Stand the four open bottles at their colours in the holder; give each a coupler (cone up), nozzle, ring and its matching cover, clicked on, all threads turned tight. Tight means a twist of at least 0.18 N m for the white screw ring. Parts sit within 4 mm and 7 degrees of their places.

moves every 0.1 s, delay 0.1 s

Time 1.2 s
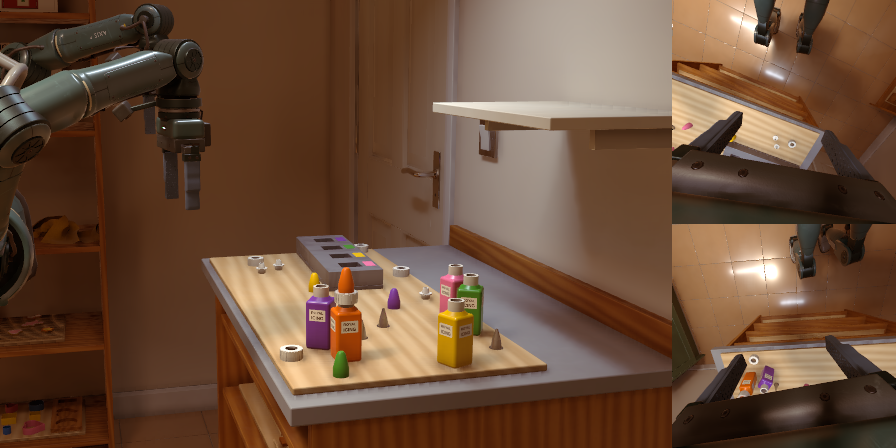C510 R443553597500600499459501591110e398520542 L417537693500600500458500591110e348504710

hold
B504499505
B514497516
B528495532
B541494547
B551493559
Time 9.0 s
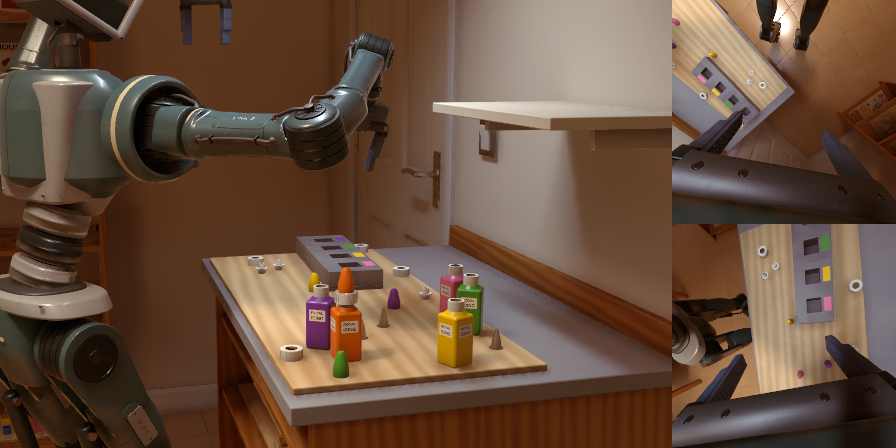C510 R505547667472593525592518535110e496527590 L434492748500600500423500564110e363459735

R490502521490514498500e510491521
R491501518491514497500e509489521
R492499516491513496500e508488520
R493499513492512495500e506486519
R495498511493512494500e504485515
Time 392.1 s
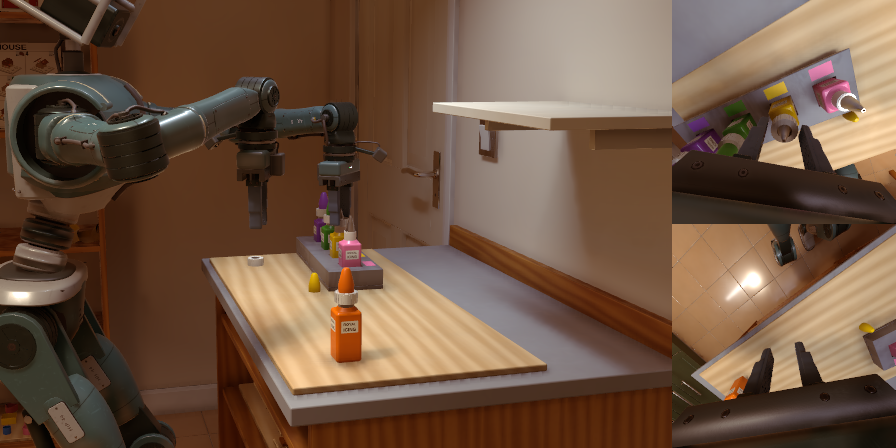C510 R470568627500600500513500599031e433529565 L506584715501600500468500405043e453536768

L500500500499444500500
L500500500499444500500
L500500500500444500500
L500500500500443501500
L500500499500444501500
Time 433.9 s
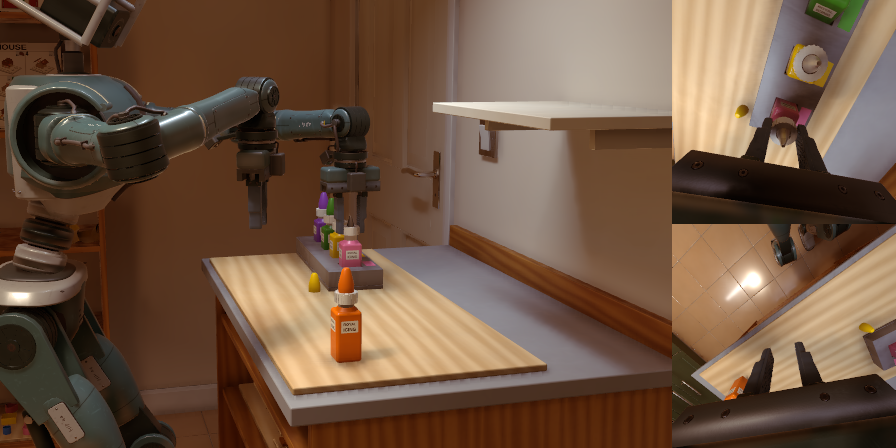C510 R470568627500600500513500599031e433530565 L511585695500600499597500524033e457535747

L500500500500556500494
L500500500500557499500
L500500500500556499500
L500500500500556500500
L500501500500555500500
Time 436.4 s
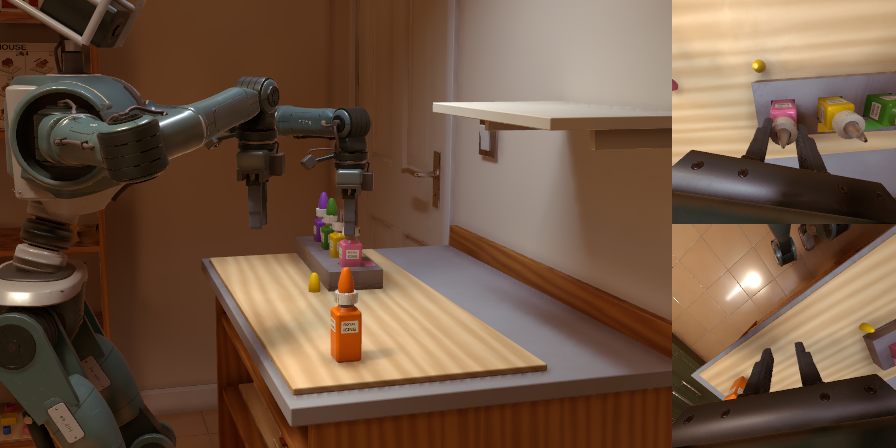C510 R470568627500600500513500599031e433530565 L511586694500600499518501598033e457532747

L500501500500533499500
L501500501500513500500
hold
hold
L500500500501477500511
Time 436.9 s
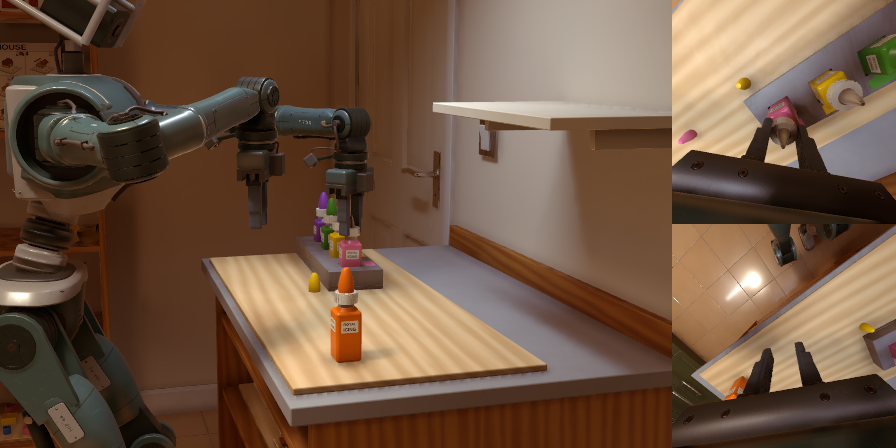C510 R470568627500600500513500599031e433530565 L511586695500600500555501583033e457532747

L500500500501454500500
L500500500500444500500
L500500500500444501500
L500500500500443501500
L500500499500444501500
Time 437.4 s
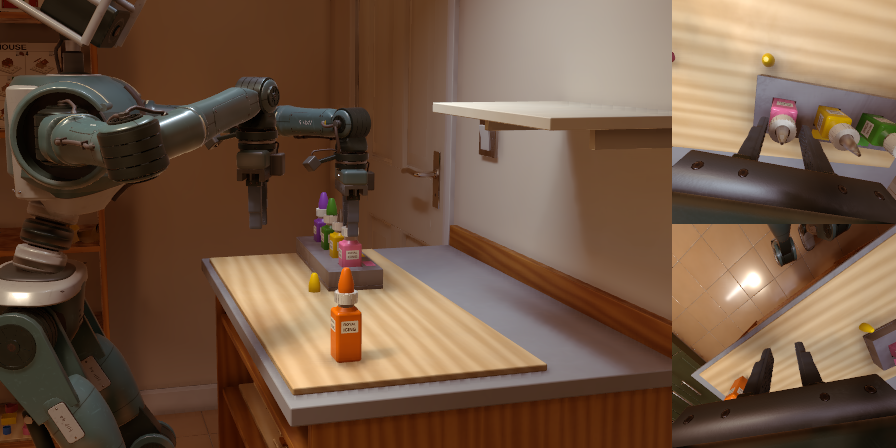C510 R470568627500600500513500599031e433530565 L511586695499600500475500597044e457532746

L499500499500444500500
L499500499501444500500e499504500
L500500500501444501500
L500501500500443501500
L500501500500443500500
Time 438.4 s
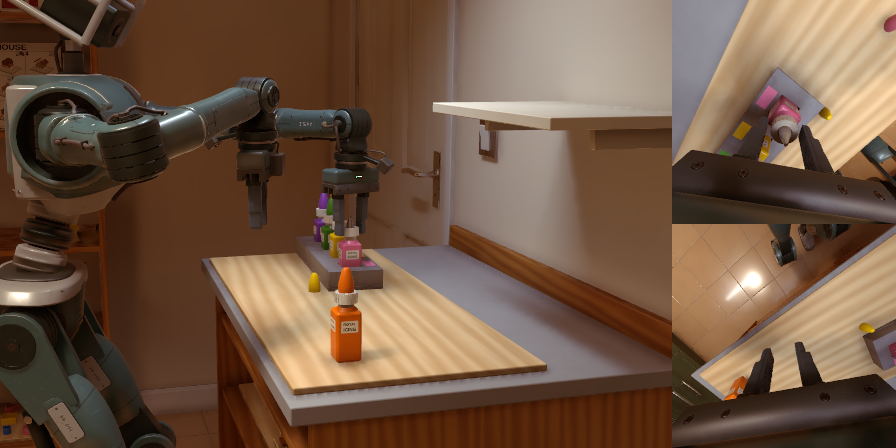C510 R470568627500600500513500599031e433530565 L511586695499600499427498432044e457533746

L500500500501444500500
L500500500500444501500
L500500500500443501500
L500500500501443500500
L500500500501444500500
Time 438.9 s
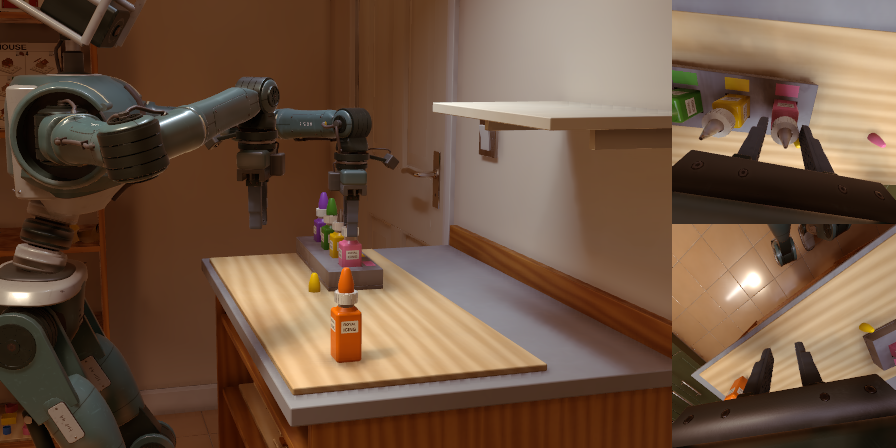C510 R470568627500600500513500599031e433530565 L511586694499600499521499402044e457534746

L500500500500444501500
L500500500500444501500
L500500500500444500500
L500500500500444500500e501505499
L500500501500443501500
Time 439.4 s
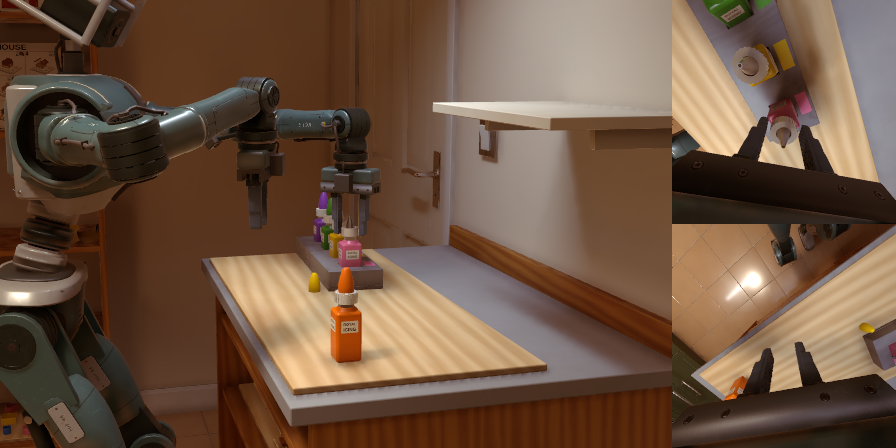C510 R470568627500600500513500599031e433530565 L511586694500600499595499468044e457534747

L500501501500443501500
L500500500501449500484
L500500500501468500500
L500500500500494500500
L500500500499523500500
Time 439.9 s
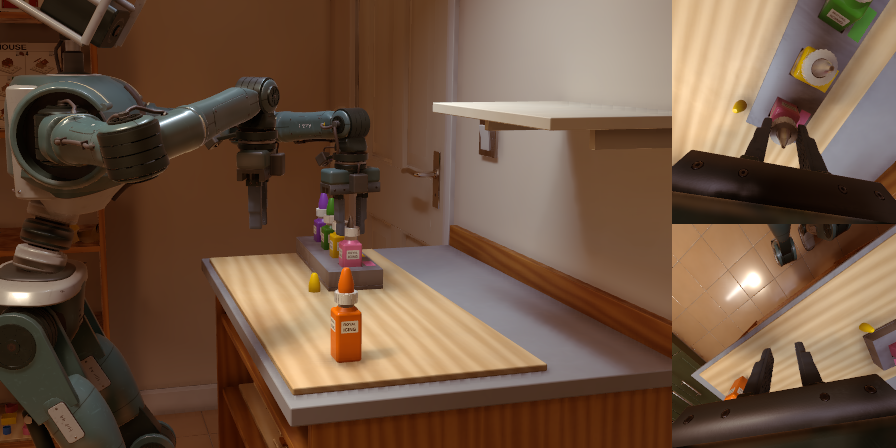C510 R470568627500600500513500599031e433530565 L511586695500600500589500545033e457536746

L500500500499545500500
L500500499500555500493
L500500500500555500504
L500500500500555499500
L500500500500555499500
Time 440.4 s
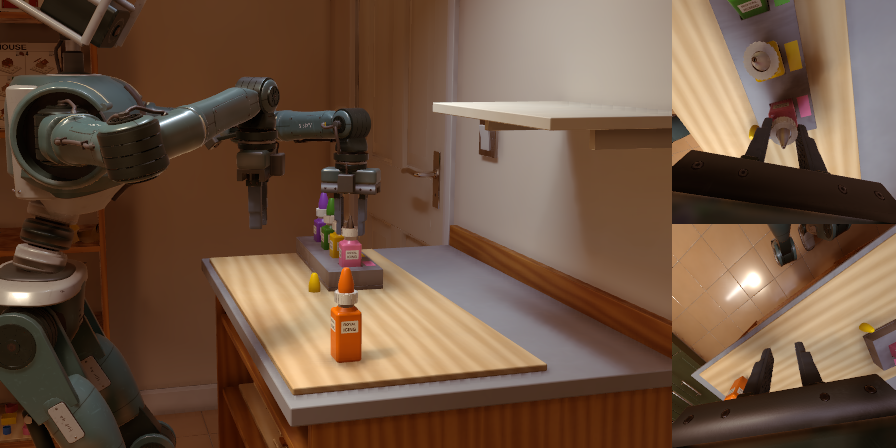C510 R470568627500600500513500599031e433530565 L511586694500600499593500463033e457535746

L500500500500556500500
L500500500500557500500
L499500501500556499500
L499500501500556499500
L500500501500557500500
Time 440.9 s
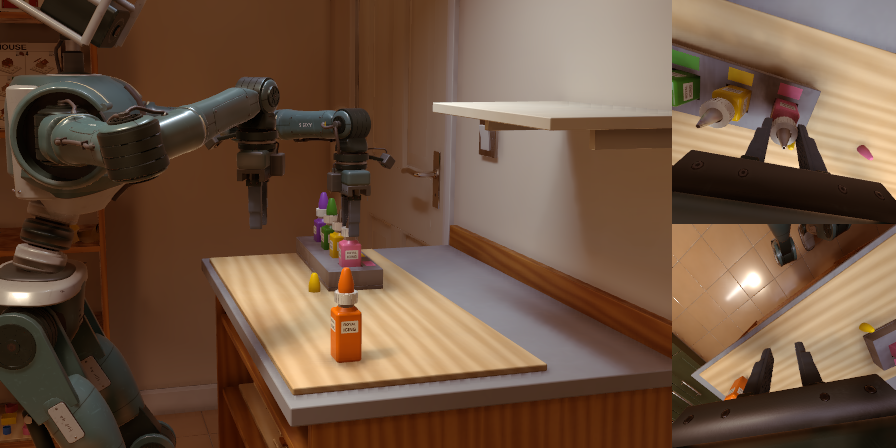C510 R470568627500600500513500599031e433530565 L511586694500600499517499402033e457534747

L500500501500557500500
L499500500500555500500
L499500500500556499500
L500500501500556499500
L500500501500557500500
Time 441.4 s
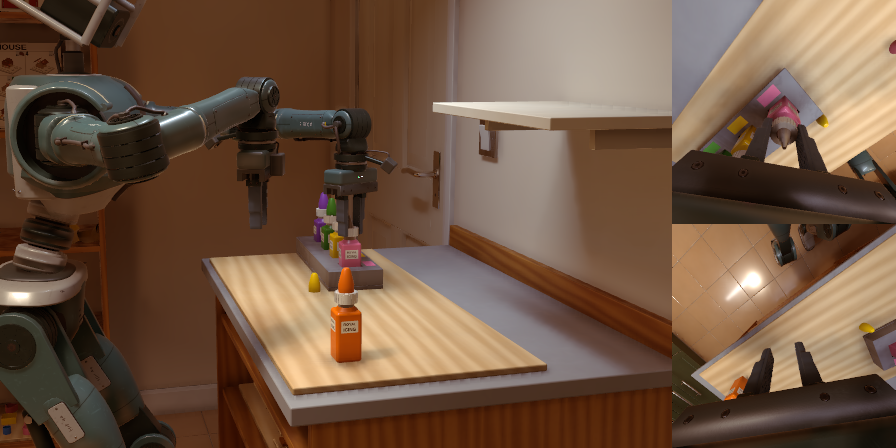C510 R470568627500600500513500599031e433530565 L511586694499600499424499435033e457533746

L500500501500556500500
L499500500500556499500
L499500500500556499500
L500500500500556500500
L500500501500556500500
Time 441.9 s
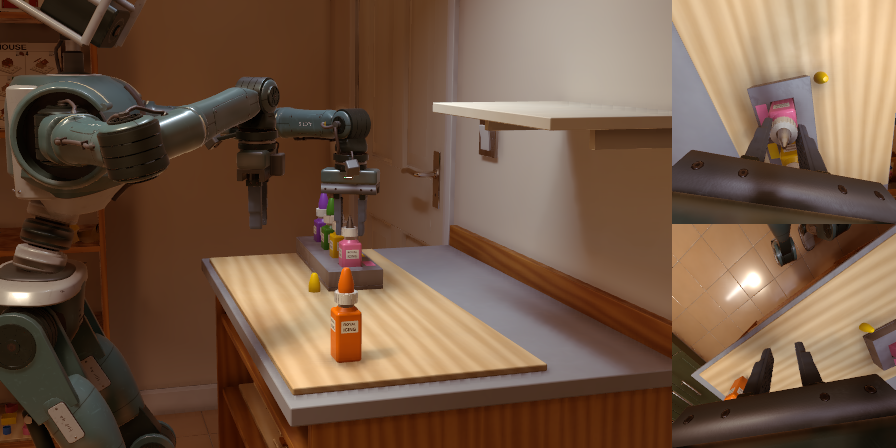C510 R470568627500600500513500599031e433530565 L511586694499600500402500521033e457533746

L500500501500556500500
L500500500500555500500
L500500500500555500500
L500500500500557499500
L500500500500556499500
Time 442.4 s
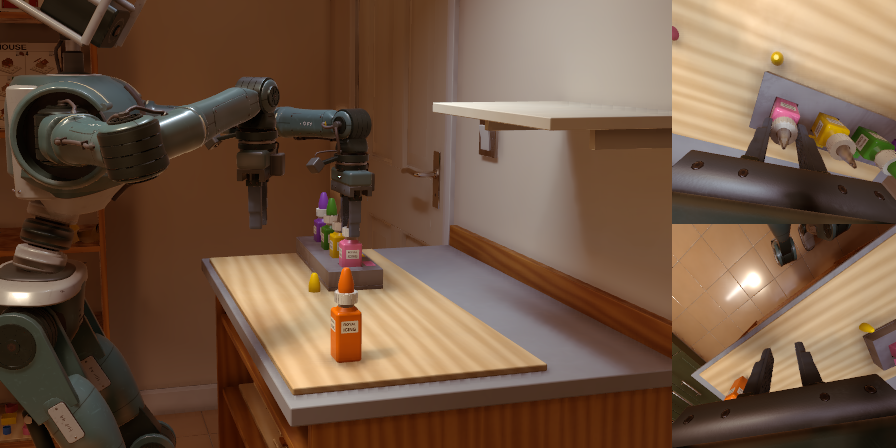C510 R470568627500600500513500599031e433530565 L511587694499600500477500597033e457532746

L500500501500555499500
L500500501500552500500
L500500501500534500500
L500500500
hold
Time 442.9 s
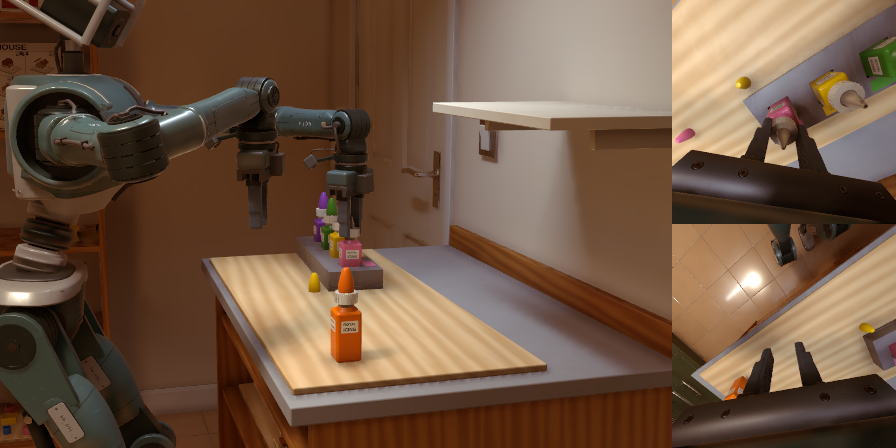C510 R470568627500600500513500599031e433530565 L511587695500600500555500584033e457532747

hold
L500500500500478500510
L500500500500456500500
L500500500501446501500
L500500500501445501500
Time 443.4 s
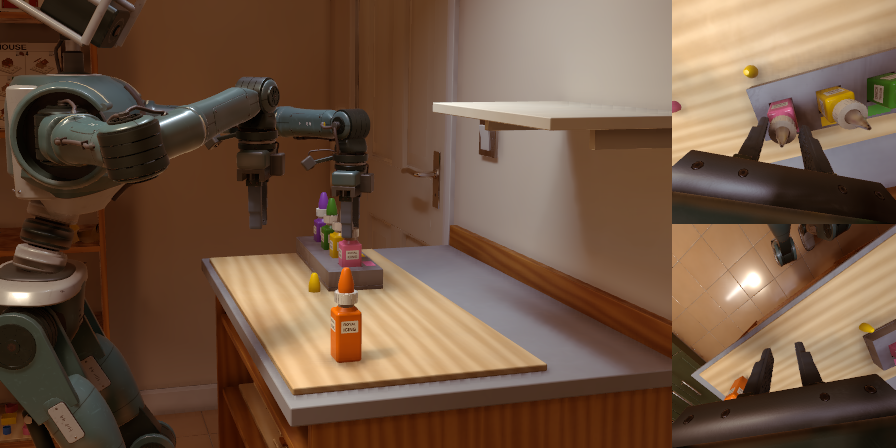C510 R470568627500600500513500599031e433530565 L511587695500600500517500599043e457532747

L500500500500445500500
L499500500500446500500
L500500500500446501500
L500500499500446501500
L500500499500446500500e500504500
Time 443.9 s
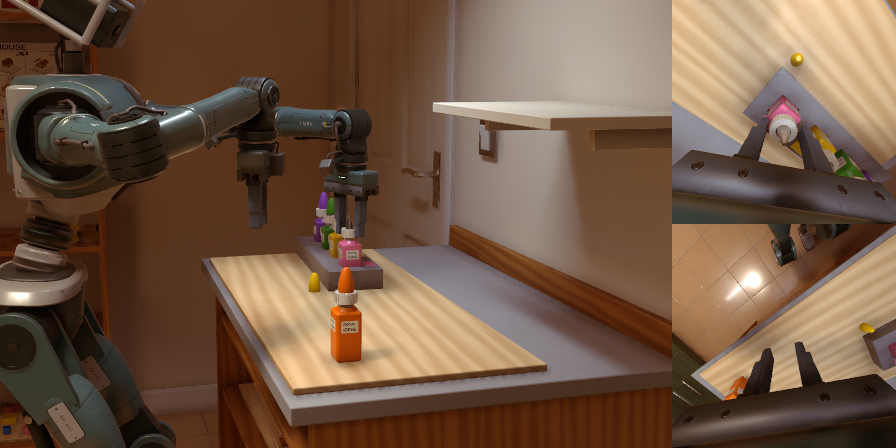C510 R470568627500600500513500599031e433530565 L511587695499600500426499567043e457532746

L499500500500445500500
L500501501500445501500
L500500500500445501500
L500500499501445501500
L500500500501445500500
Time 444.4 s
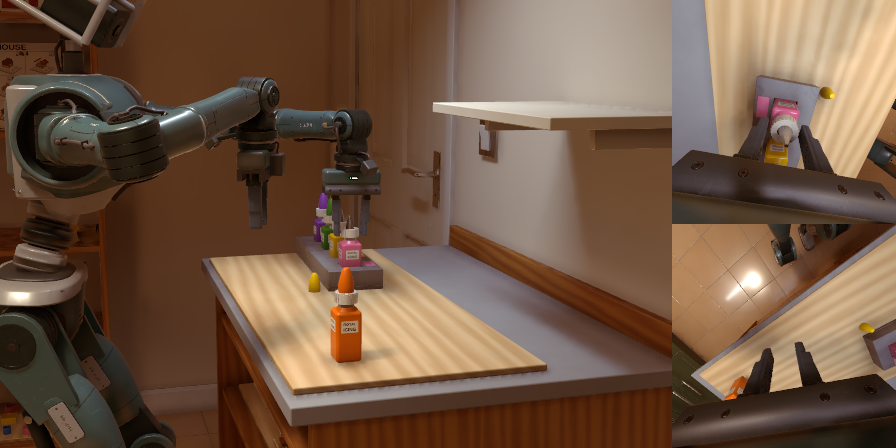C510 R470568627500600500513500599031e433530565 L511587694498600499403498474043e457533746

L501500500500445500500
L501500500500446500500
L500500500500445501500
L500500500501446501500
L500500500501445500500
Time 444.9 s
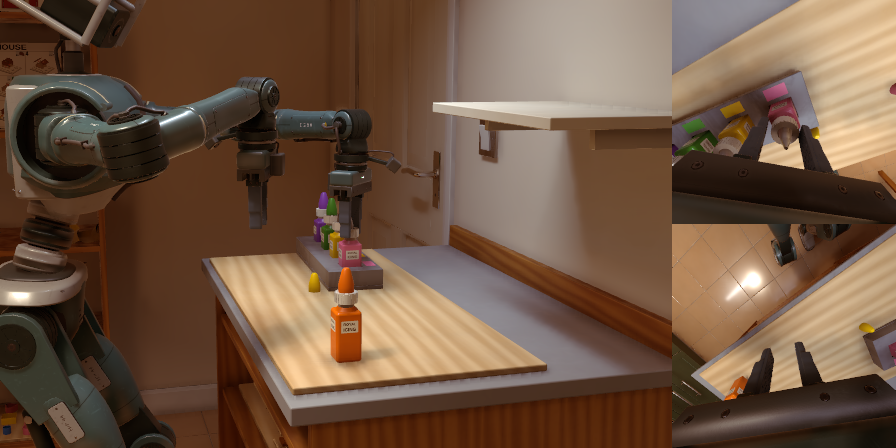C510 R470568627500600500513500599031e433530565 L511587694499600499470498404043e457534746

L500500500500446500500
L500500500500445500500
L500500501500445501500
L500500500500445501500
L500500500500449501484
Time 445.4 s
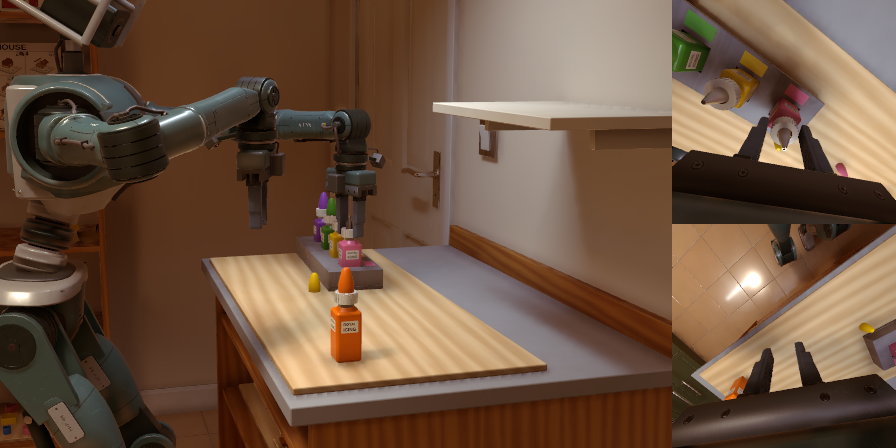C510 R470568627500600500513500599031e433530565 L511587695500600499564499423043e457534747

L500500500500469500500
L500500500500495500500
L500500500500523500500
L500500500500544500500
L500500500500554499492
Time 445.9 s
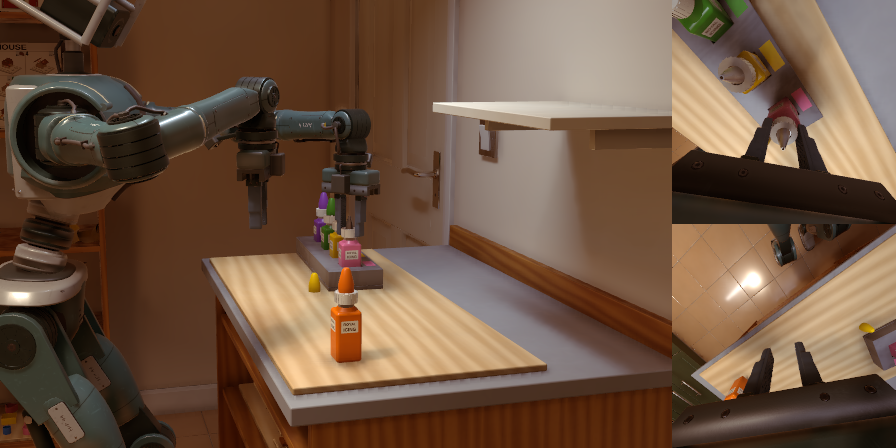C510 R470568627500600500513500599031e433530565 L511587694499600499575500434033e457534747

L500500500500556499500
L500500500500556499500
L500500500500556499500
L500501500500556499500
L500501501500556500500
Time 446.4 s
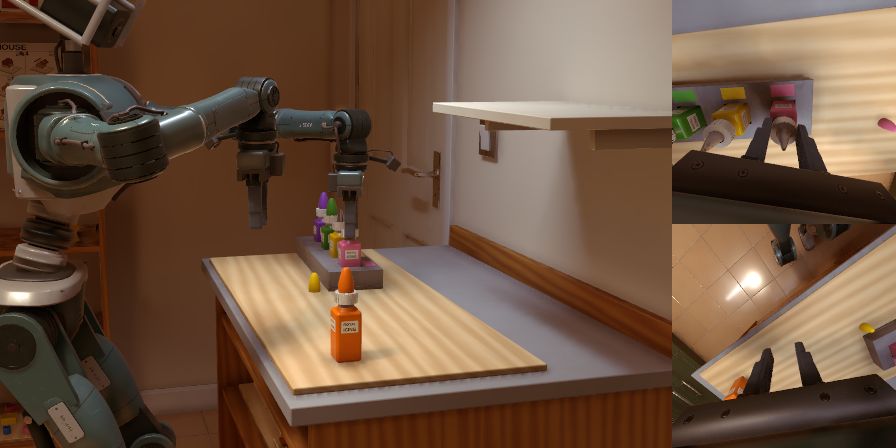C510 R470568627500600500513500599031e433530565 L511587694499600499482499402033e457534746

L500501501500556500500
L500501501500556500500
L499501501500556499500
L500501501500556499500
L500501501500556500500
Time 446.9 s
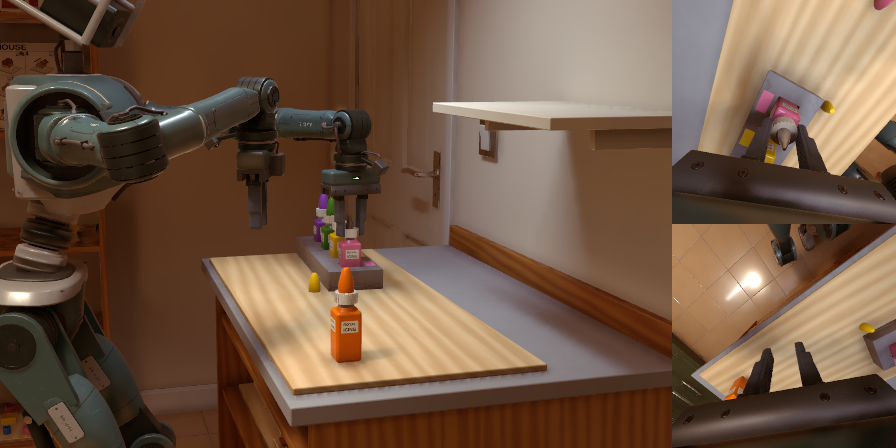C510 R470568627500600500513500599031e433530565 L511587694499600499407499464033e457533746

L500501501500553500500
L500501501500541500500
L500501501500525500500
L500501500500518500500
L500501500501516500500
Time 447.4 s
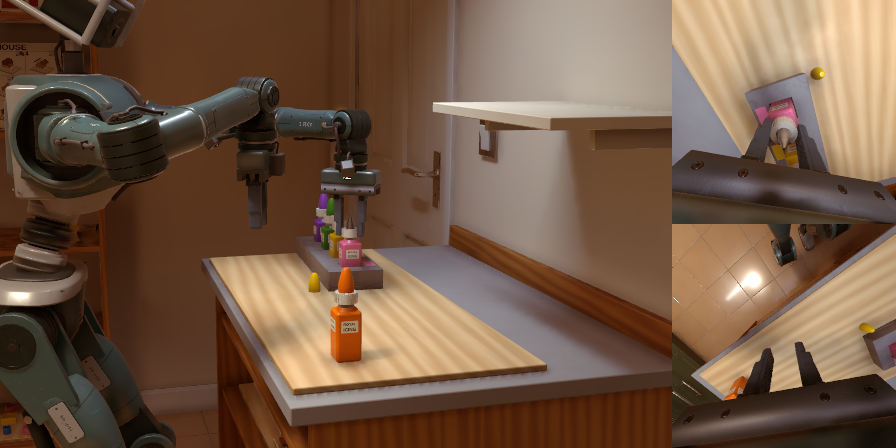C510 R470568627500600500513500599031e433530565 L511587694499600499406499535033e457533746

L500501500501516500500
L500501501500516500500
L500501501500517500500
L500501501500516500500
L500500500500496500500
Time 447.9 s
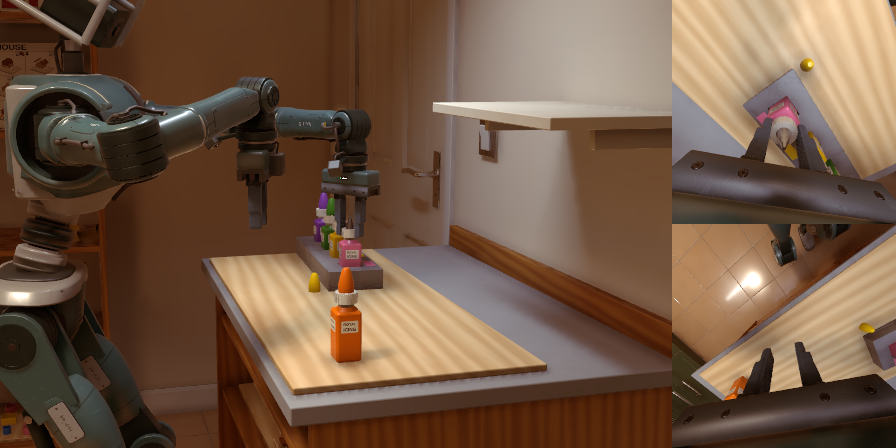C510 R470568627500600500513500599031e433530565 L511587694499600500420499561033e457532746

L500500500
hold
hold
hold
L500500500500505500500
L500500500500510500500
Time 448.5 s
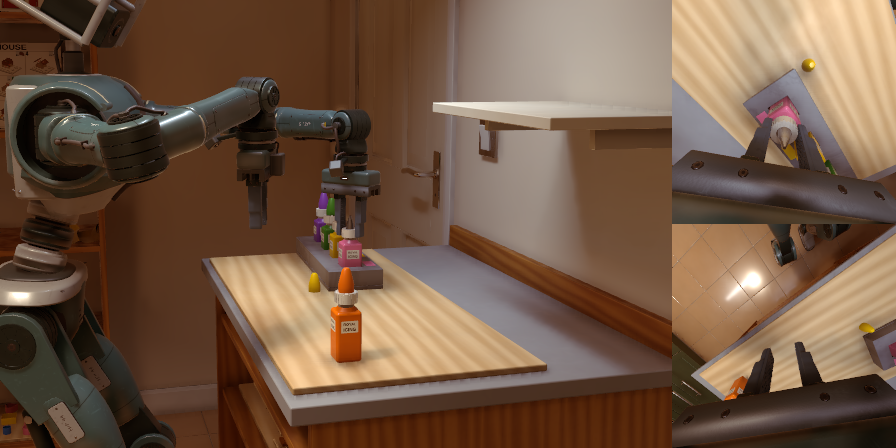C510 R470568627500600500513500599031e433530565 L511587694499600500417499556033e457532746

L500500500500513500500
L500500500500514500500
L500500500500515500500
L500500500500515500500
L499500500500512500500
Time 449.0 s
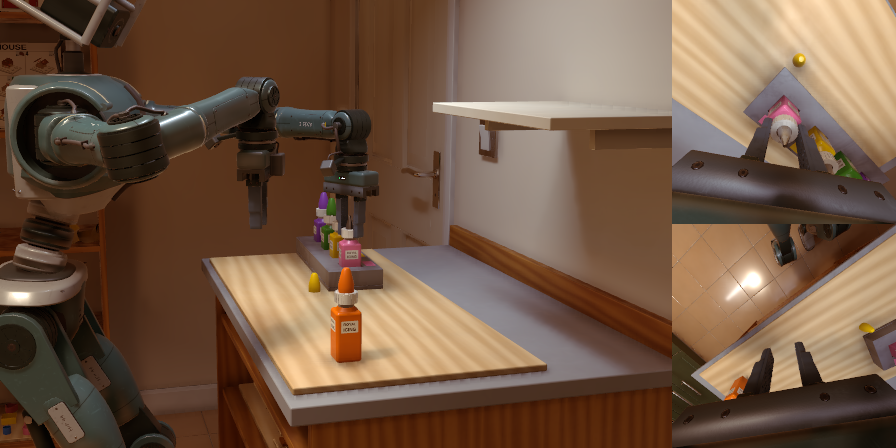C510 R470568627500600500513500599031e433530565 L511587694499600500433499574033e457532746

L499500500500508500500
L499500500500506500500
L499500500500505500500
L499500500500506500500
L500500500500506501500
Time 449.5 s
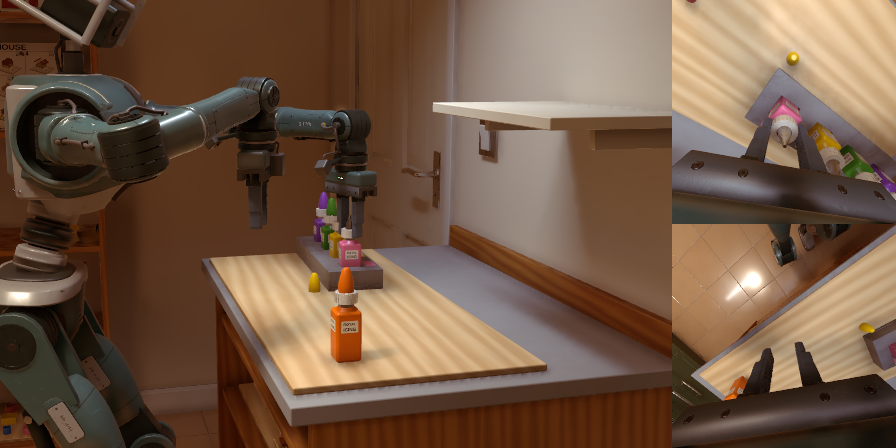C510 R470568627500600500513500599031e433530565 L511587694500600500442500581033e457532746

L500500501500506501500
L500500500500505500500
L499500500500505500500
L499500500500506500500
L499500500500506500500
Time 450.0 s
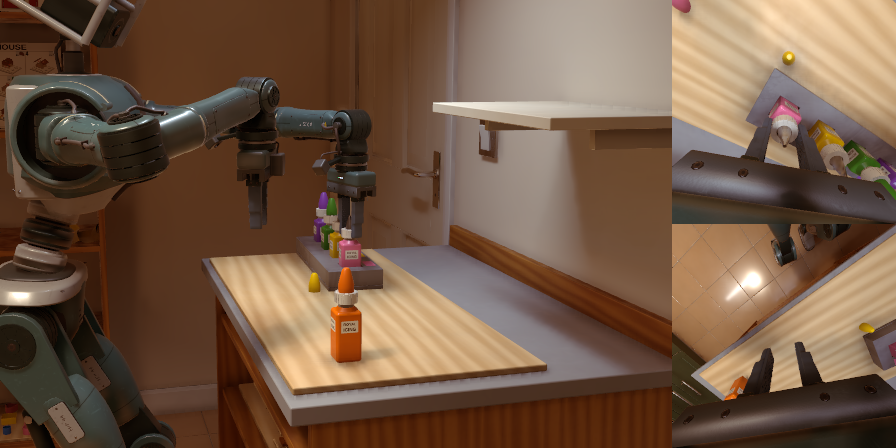C510 R470568627500600500513500599031e433530565 L511587694499600500449500586033e457532746

L500500501500506500500
L500500501500510500500
L500500500500513500500
L499500500500511500500
L499500500500508500500
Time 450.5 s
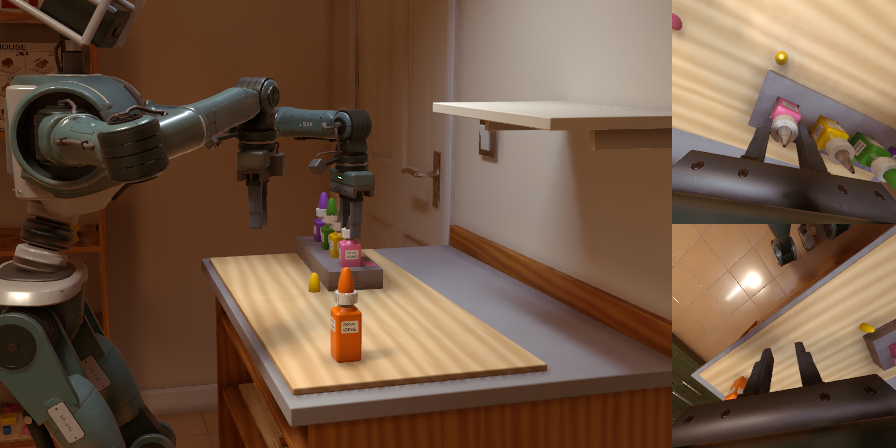C510 R470568627500600500513500599031e433530565 L511587694499600500462500593033e457532746

L500500501500506500500
L500500501500506500500
L500500501500505500500
L499500500500506500500
L499500500500510500500
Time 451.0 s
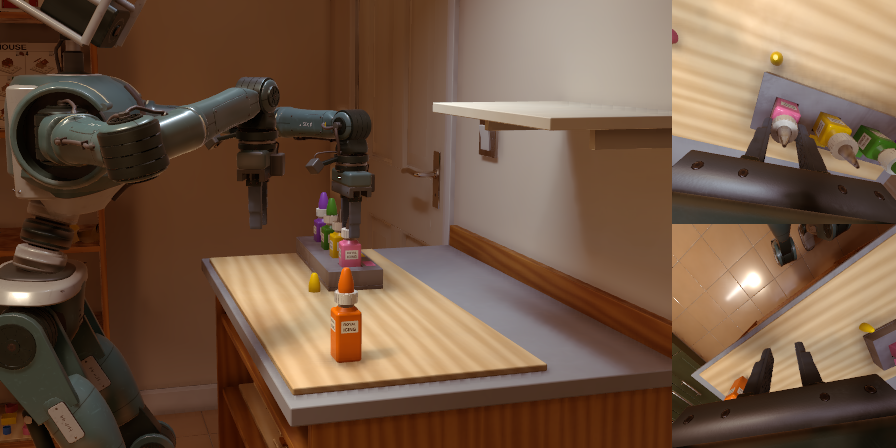C510 R470568627500600500513500599031e433530565 L511587694499600500470500595033e457532746

L499500500500513500500
L500500501500514500500
L500500501500514500500
L500500501500514500500
L500500500500513500500
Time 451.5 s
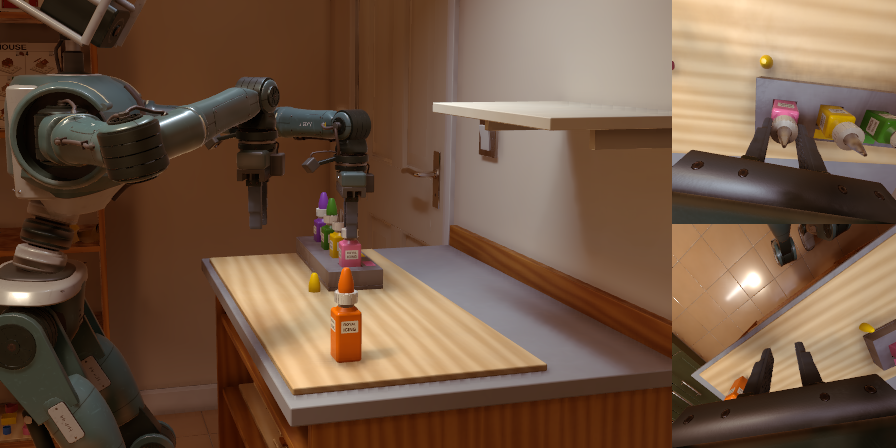C510 R470568627500600500513500599031e433530565 L511587694499600500493500600033e457532746

L500500500500509500500
L500500500500498500500
hold
hold
hold
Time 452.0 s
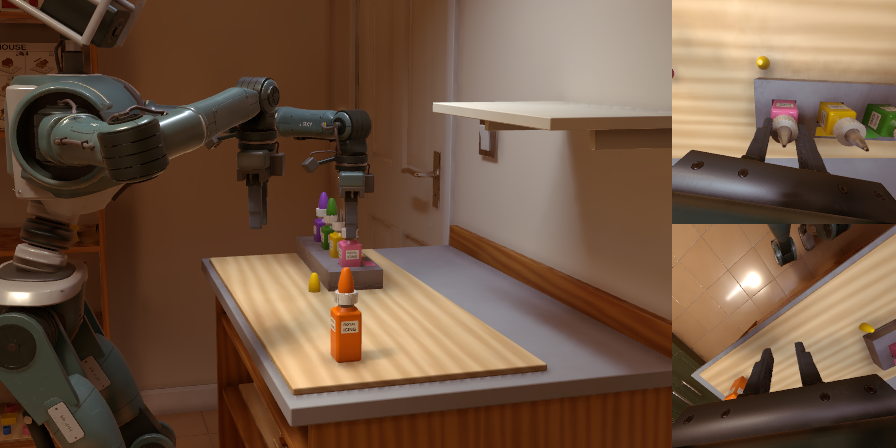C510 R470568627500600500513500599031e433530565 L511587694500600500497500600032e457532746

hold
L500500500500500500514
hold
hold
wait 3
R504505510500498498509 L499487500
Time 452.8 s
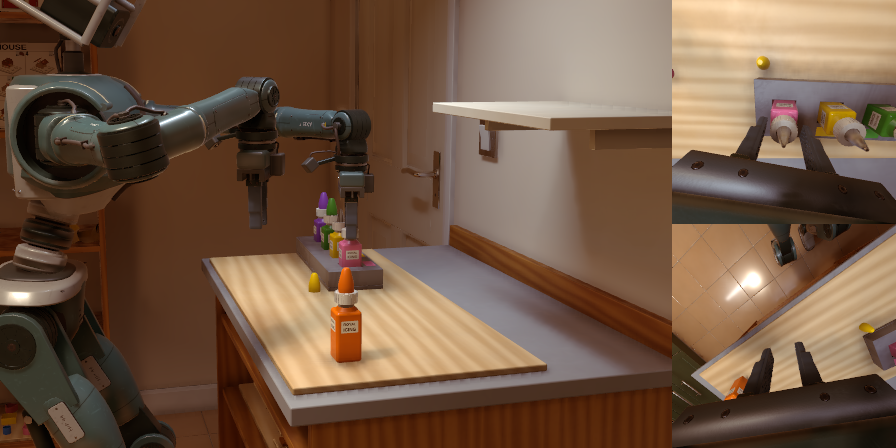C510 R470568627500600500513500599031e433530565 L511587694500600500497500600046e457532746

R509511521500496496500 L499474501500500500534
R513516531499495494500 L496463506500499500500
R517519537500494492500 L491461513500498500500
R518521540500493492500 L481473525500496500500
R518521541500492492500 L472489536500495500500
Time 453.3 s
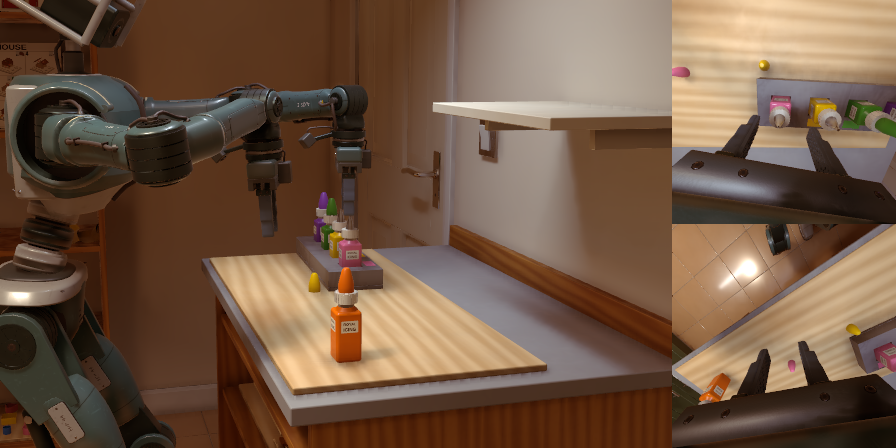C510 R476575639508600499506500600040e442532572 L509573697500600500496500600070e457525750

R518521543500492492500 L468498542500494500500
R518521543501492491500 L467499542500494501500
R518521542501493491500 L466499541500494501500
R518520541502493491500 L467499541500494500500
R517521541502492492500 L466499542500493500500
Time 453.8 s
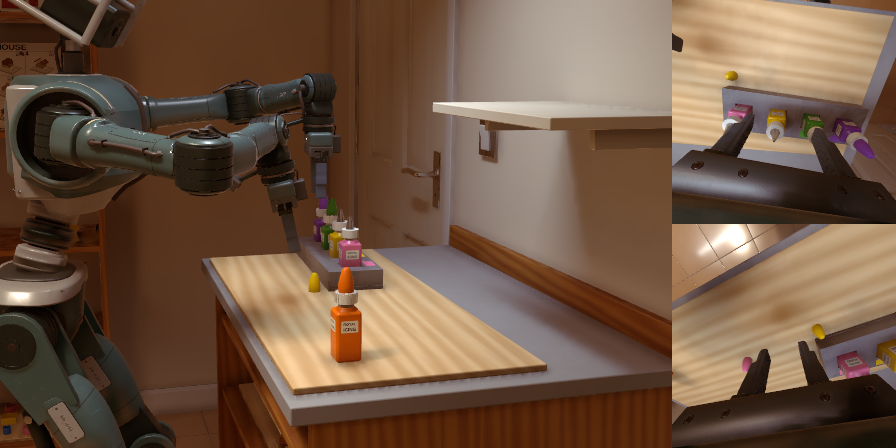C510 R486586661523597501492501600040e455538588 L493570717500600500486500599080e449525777

R516520538502493493500 L467499541500494501500
R512519527501495494500 L467499541500494501500
R507516514 L467500541500494501500
R502510505 L466500541500494501500
L466499542500494501500
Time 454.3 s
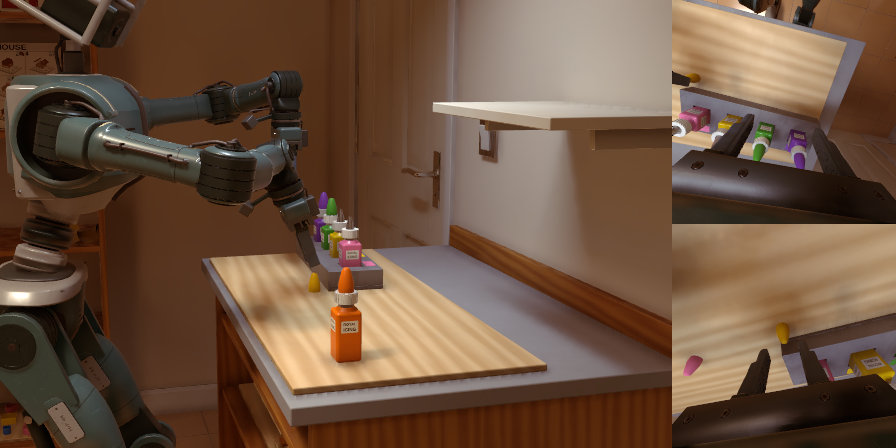C510 R494596677533594505482501598040e461544601 L475569739500600499475501597080e433526800

L467498541500494500500
R500500499 L469499539501494500500
L477503529501496501500
L486506518500497501500
L493506509
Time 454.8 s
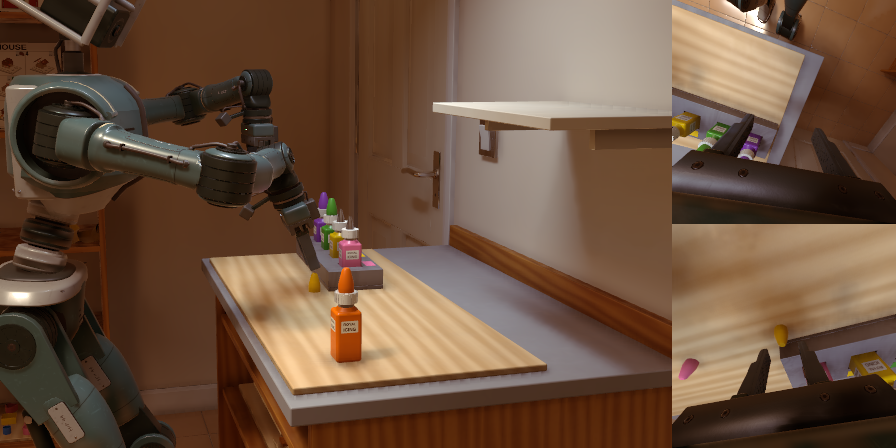C510 R494597678533594506482500598040e461544601 L460568758501600500465501594080e411528815

hold
hold
hold
hold
R501511500
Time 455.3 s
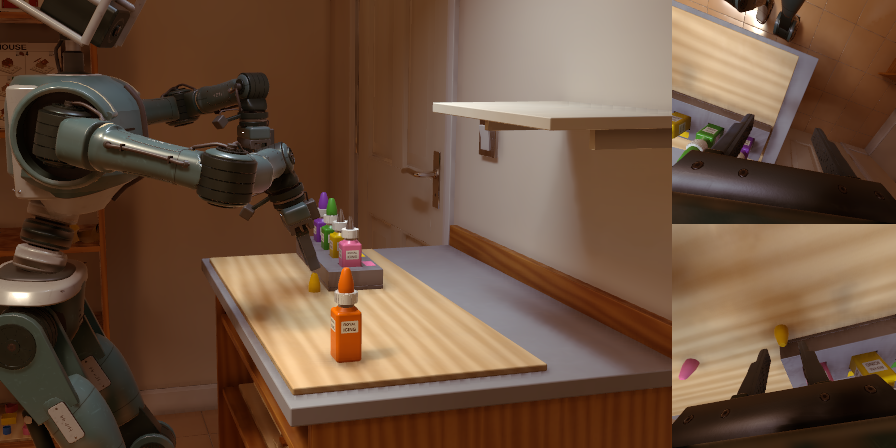C510 R494597678533594506482500598040e461544601 L457570761500600499464501593080e408529816

R501522500
R501524500
R500518500500499500476
R500509500
R500504500
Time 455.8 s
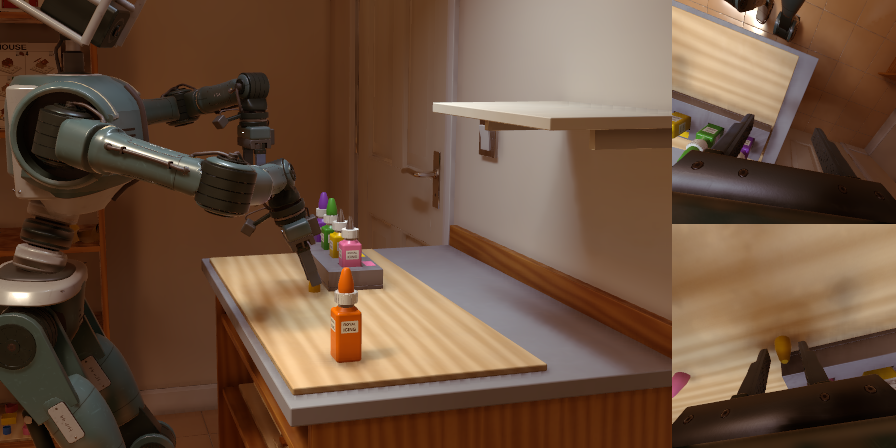C510 R494606678533594506482500598037e460548602 L457570761500600499464501593080e408529816

hold
hold
hold
R500500500500501500492
hold
hold
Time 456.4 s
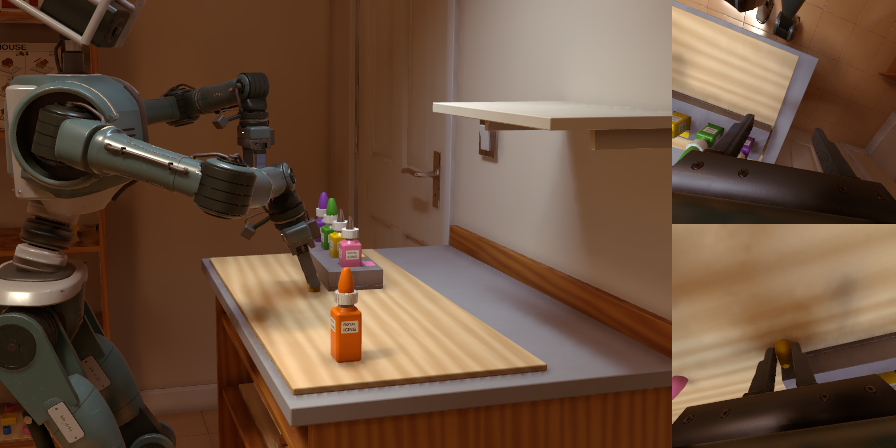C510 R494607678533594506482500598022e460549602 L457570761500600499464501593080e408529816

R500489500
R501476501
R503463506
R505457511
R507457518
